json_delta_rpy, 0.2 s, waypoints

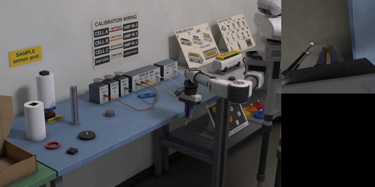R 581 24 873, 5 6 -100, 74 -68 -1, 12. Base. Camera 767 2127 1759, 3 -94 -34, -100 -3 0

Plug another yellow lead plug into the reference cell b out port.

{"arm": {"position": {"x": 27.3, "y": 2.6, "z": 25.9}, "rotation": {"roll": 5.2, "pitch": -4.9, "yaw": -6.7}, "grip": 0.00}, "base": {"forward": 0.1, "left": 0.0, "turn_left": 0.0}}
